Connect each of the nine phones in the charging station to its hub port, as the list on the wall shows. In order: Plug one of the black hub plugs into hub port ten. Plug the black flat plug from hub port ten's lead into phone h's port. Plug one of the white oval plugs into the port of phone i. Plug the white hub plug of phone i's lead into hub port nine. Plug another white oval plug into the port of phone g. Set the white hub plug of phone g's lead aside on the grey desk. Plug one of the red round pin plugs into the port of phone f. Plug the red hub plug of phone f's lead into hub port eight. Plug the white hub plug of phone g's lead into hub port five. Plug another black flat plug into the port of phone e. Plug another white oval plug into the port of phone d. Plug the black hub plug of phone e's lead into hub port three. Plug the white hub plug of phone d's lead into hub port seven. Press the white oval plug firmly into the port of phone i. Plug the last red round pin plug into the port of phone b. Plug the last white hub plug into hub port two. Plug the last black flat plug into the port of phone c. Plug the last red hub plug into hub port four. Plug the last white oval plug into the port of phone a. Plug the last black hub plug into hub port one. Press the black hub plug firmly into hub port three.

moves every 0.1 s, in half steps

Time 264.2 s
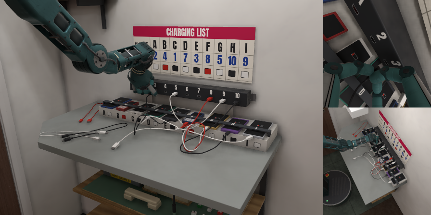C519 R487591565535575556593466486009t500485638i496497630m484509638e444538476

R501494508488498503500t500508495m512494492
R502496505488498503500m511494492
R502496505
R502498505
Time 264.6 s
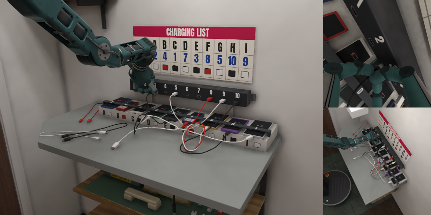C519 R487591566533579552594467489009t500485638i496497630m484509638e447533480

R504498505
R503496503
R500500500
R500502500
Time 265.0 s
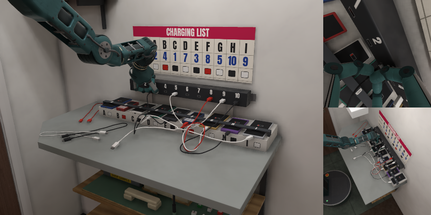C519 R487591567533579552594467489009t500485638i496498630m484509638e447532481

R501502502
R502500505
hold
R502498505502500499500
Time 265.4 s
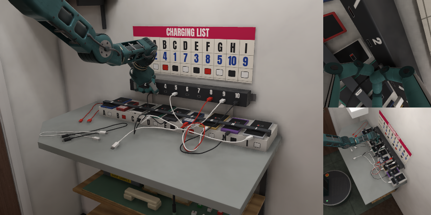C519 R488591567533579552594467489009t500485638i496498630m484509638e448531482

R502496505514500492500t500509494i499500500m512493491
R502494505526500484500t500510493i498499498m514492490
R501494502530500480500t500511492i497498497m516491489
R501492502530500480500t500512491i496498496m517490487
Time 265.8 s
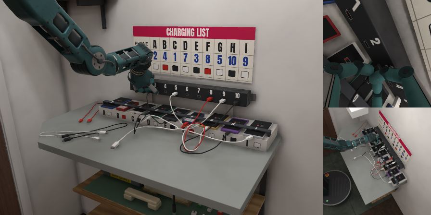C519 R488590568541565564590460483011t500485638i494497629m484509638e443539475

R502494504520500487500t500513490i495497496m518490486
R502498504t500514490i496498497m519489485
hold
R502500504502500499500
